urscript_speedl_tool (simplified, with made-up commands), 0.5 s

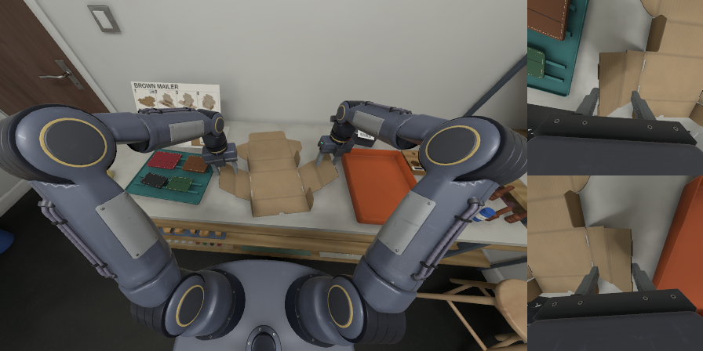R 252 529 473, -7 100 -1, 99 7 11, 60. L -142 528 427, 7 100 1, 99 -7 11, 60. Base. Camera 648, 0 79 61, 100 0 0

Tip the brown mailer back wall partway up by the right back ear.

right: speedl(in_tool([0.030, -0.017, -0.055, -0.01, -0.02, -0.32]), a=5)
right: rq_move(23)
left: speedl(in_tool([-0.002, 0.022, -0.051, 0.00, -0.02, 0.29]), a=5)
left: rq_move(94)
set_base([0.000, 0.000, 0.000])
